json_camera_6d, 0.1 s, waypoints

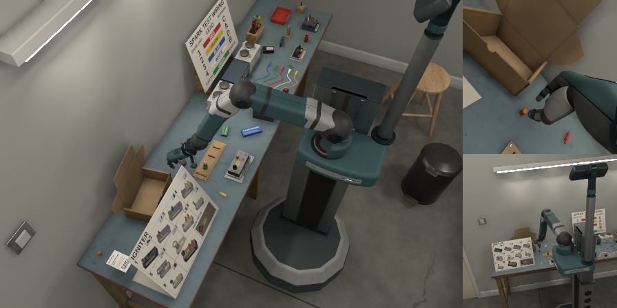R -243 60 1840, 1 57 82, -98 -16 12, 12, tips 15 28 124, 15 66 126, 7 44 74. Base. Camera 1614, 0 -57 -82
{"arm": {"position": [-0.243, 0.060, 1.840], "rotation": [-0.196, 0.804, -0.562, -0.981, -0.157, 0.117], "gripper": 0.012, "thumb": [0.015, 0.028, 0.124], "index": [0.015, 0.066, 0.126], "middle": [0.007, 0.044, 0.074]}, "base": [0.000, 0.000, 0.000]}

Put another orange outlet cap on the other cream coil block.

{"arm": {"position": [-0.242, 0.075, 1.860], "rotation": [-0.202, 0.805, -0.558, -0.979, -0.166, 0.116], "gripper": 0.012, "thumb": [0.015, 0.028, 0.125], "index": [0.015, 0.067, 0.126], "middle": [0.007, 0.044, 0.074]}, "base": [-0.001, 0.000, 0.000]}
